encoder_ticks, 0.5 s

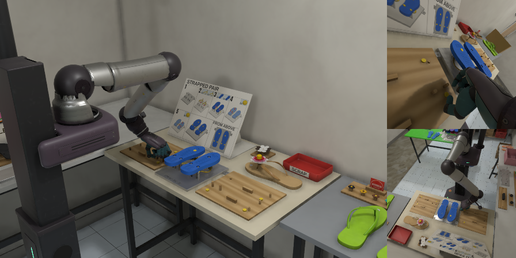R joints 2 92 46 93 66 -80 -22, 473 161 17, 0 0 -100, 58 -82 0, 14, tips 17 27 106, 17 68 108, 7 44 74, -10 40 66, -21 39 60. Torso joints 871. Base. Camera -463 -1082 800, 63 68 -38, 73 -69 -3
2067,3091,2576,3103,2802,1140,1793,14,17,27,106,17,68,108,7,44,74,-10,40,66,-21,39,60,871,0,0,2048

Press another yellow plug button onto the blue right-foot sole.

2056,3126,2569,3073,2787,1140,1798,14,17,26,106,17,68,108,7,44,74,-10,40,65,-21,39,60,870,0,0,2048
